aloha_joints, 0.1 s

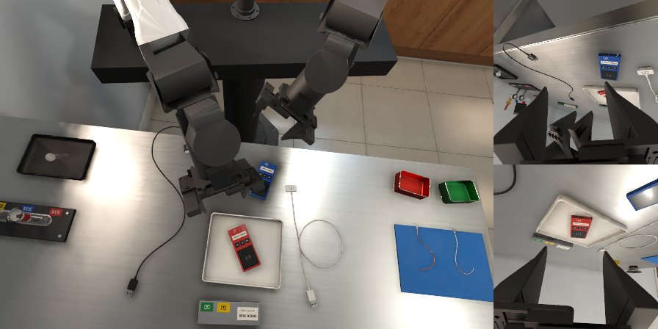R joints 24 35 73 30 94 4, 567 -87 97, 63 20 -75, -32 95 -1, 74. L joints 31 16 99 28 72 10, 412 21 102, 33 -55 -76, 52 78 -34, 75. Camera 685 -70 588, -36 6 -93, 7 100 4
[0.541, 0.277, 1.729, 0.492, 1.264, 0.168, 1.00, 0.414, 0.603, 1.282, 0.532, 1.639, 0.063, 0.98]

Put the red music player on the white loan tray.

[0.541, 0.277, 1.729, 0.492, 1.264, 0.168, 1.00, 0.416, 0.598, 1.292, 0.534, 1.640, 0.065, 0.98]
